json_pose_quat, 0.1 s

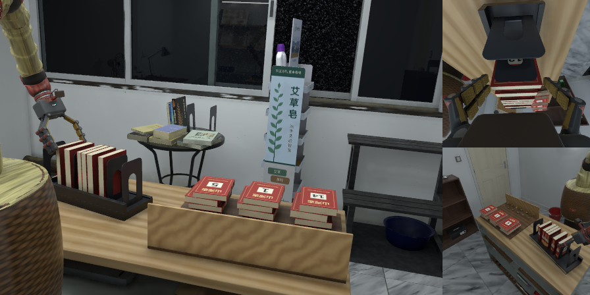R 669 138 175, -17 -55 -82, 95 -30 0, 124. Base. Camera -595 -602 588, 95 15 -27, 17 -98 5
{"arm": {"position": [0.669, 0.138, 0.175], "rotation": [0.178, 0.769, 0.564, -0.243], "gripper": 0.124}, "base": [0.000, 0.000, 0.000]}

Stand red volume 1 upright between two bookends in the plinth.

{"arm": {"position": [0.669, 0.138, 0.188], "rotation": [0.177, 0.769, 0.565, -0.242], "gripper": 0.128}}
